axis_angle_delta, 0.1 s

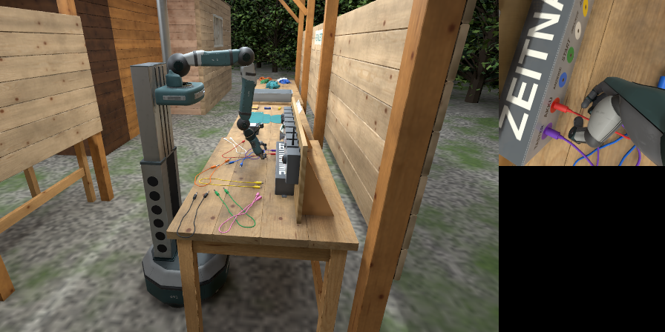R 511 145 891, 58 64 -50, 2 -63 -78, 11, tips 17 28 106, 18 66 108, 6 44 76. Base. Camera 552 -1512 1509, -8 92 -39, 100 9 1

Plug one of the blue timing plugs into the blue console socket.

position: -1.7 -0.4 0.7; rotation: -0.51 0.09 0.85 19.4; gripper: 1.1; thumb: 0.0 0.0 0.0; index: 0.0 0.0 0.0; middle: 0.0 0.0 -0.2
base: 0.0 0.0 0.0
